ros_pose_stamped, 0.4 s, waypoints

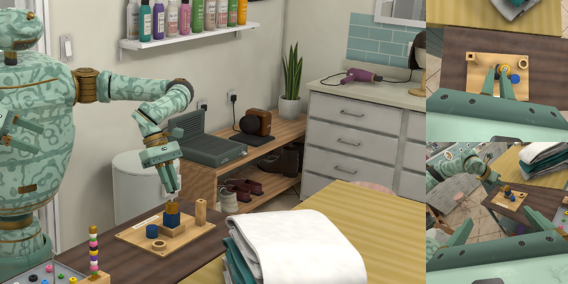R 399 -53 270, 38 82 -43, 88 -47 -12, 110. L 583 255 130, 52 7 -85, 13 -99 0, 13. Camera 1917 -621 822, -75 57 -33, 59 80 4
right_pose: {position: {x: 0.3993, y: -0.0526, z: 0.2703}, orientation: {x: -0.739, y: -0.408, z: -0.432, w: 0.317}}
right_gripper: {position: 0.1100}
left_pose: {position: {x: 0.5828, y: 0.2554, z: 0.1301}, orientation: {x: -0.959, y: -0.061, z: -0.275, w: 0.018}}
left_gripper: {position: 0.0130}

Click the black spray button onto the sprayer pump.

right_pose: {position: {x: 0.3990, y: -0.0526, z: 0.2705}, orientation: {x: -0.739, y: -0.408, z: -0.432, w: 0.317}}
left_pose: {position: {x: 0.6069, y: 0.2380, z: 0.1325}, orientation: {x: -0.959, y: -0.061, z: -0.278, w: 0.018}}
left_gripper: {position: 0.0064}
